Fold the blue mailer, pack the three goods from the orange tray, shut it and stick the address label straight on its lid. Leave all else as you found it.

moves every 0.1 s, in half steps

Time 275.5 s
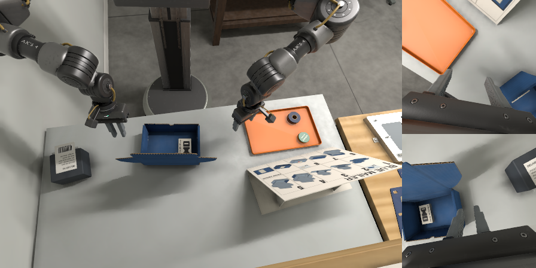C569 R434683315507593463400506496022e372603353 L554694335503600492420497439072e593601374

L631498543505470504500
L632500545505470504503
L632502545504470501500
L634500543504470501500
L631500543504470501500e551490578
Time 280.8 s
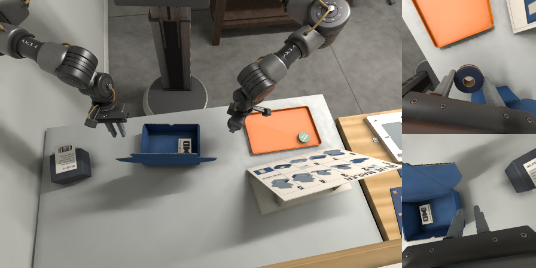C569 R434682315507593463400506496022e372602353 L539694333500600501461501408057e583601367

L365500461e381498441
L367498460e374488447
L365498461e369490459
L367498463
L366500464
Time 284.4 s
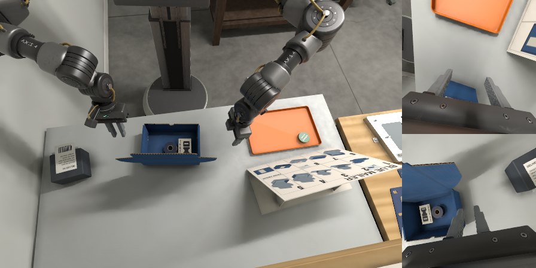C569 R434683315508593463400507496022e372602353 L543694322492600495525497403071e583603367

L643500518499468504497
L641500518499468504500
L641500518499468504500
L642500516499468504500
L643500515499470504500
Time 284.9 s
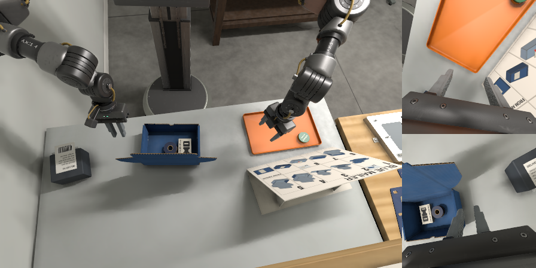C569 R434683315508593463400506496022e372602353 L578694327490599491551498414068e604603385

L642500516500470503500e544496554
L642500516500468503500e534492547
L642500516498468503500
L640500515498466503500
L636508517499464504500
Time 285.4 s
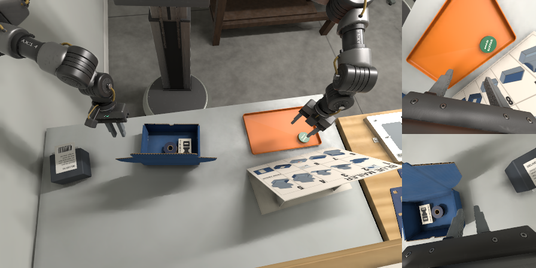C569 R434683315508593463400506496022e372602353 L614694331489599488572499431068e613603396

L613536514500472503500
L584564509499484502500
L546554503
L517524501
hold
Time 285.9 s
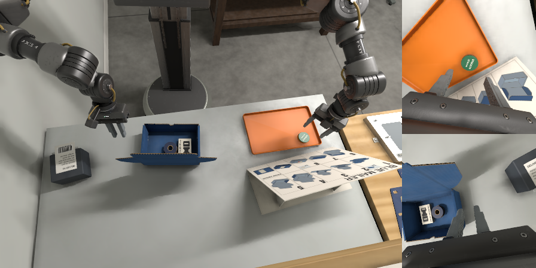C569 R434683314507593463400506496022e372602353 L629703333489598486579501439068e611610394

hold
hold
hold
hold
L497502498
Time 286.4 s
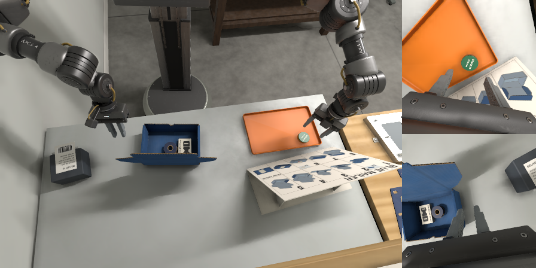C569 R434683314507593463400506496022e372602353 L629703333489598486579500439068e611610394

hold
L498500499
hold
hold
hold
L499532502500500500506
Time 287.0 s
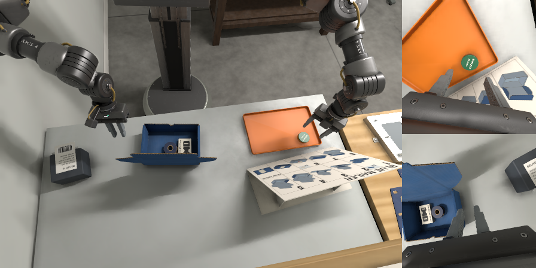C569 R434683315507593463400506496022e372602353 L628704333489598486579500439068e611610394

L499564502500500500507
L499580502
L498574499
L500558500
L500542500
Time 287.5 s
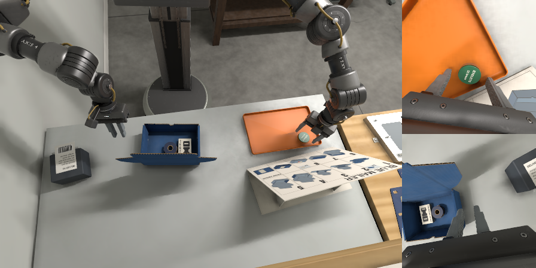C569 R434683314507593463400506496022e372602353 L628720333489598486579501439075e604621389

L500522500
hold
hold
L500498500500500500495
hold
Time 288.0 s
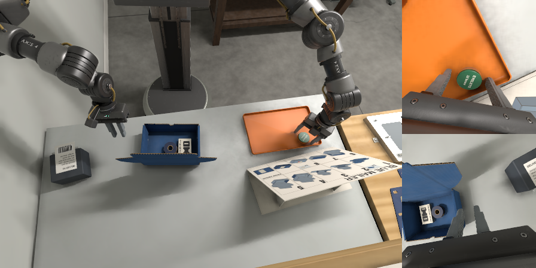C569 R434683315507593463400506496022e372602353 L628723333489598486579500439074e602624388

hold
L500500500500500500495
hold
L500500500500500500495
hold
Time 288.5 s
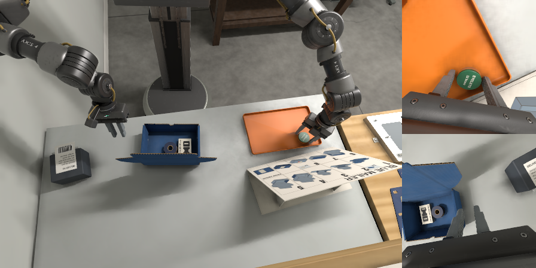C569 R434683315507593463400506496022e372602353 L628723333489598486579500439060e602624388

L500500500500500500495
hold
L499500502500500500495
hold
L500500500500500500495
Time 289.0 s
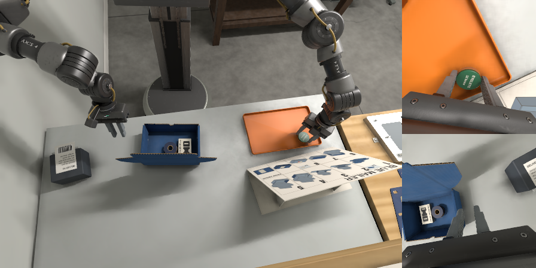C569 R434683315507593463400506496022e372602353 L628723333489598486579500439051e602624388

hold
L500500500500500500495
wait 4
L499498502
hold
hold
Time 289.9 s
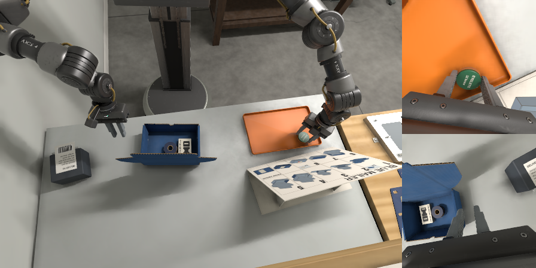C569 R434683315507593463400506496022e372602353 L628723333489598486579500439051e602624388

hold
L502444501500502500500
L497390500500504500500e554410535
L482362501500506500500
L454376500500508500500
